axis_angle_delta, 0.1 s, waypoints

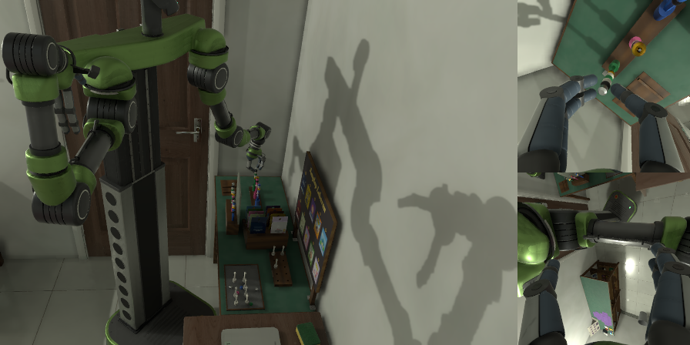R 188 -403 1703, -23 36 -90, 56 -71 -42, 126, tips 0 -75 146, 12 74 147, -12 74 147. L 45 706 887, 7 24 -97, -29 -92 -25, 19, tips 0 19 146, 12 -17 147, -12 -17 147. Base. Camera 1021 -940 2165, -42 71 -56, 83 55 9

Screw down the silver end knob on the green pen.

right position: 0.0 0.0 0.0; rotation: -0.59 0.18 0.78 0.3
left position: 0.3 -0.1 0.0; rotation: 0.00 -0.01 1.00 50.5; gripper: 2.0; thumb: 0.0 0.1 0.0; index: 0.0 0.0 0.0; middle: 0.0 0.0 0.0
base: 0.0 0.0 0.0
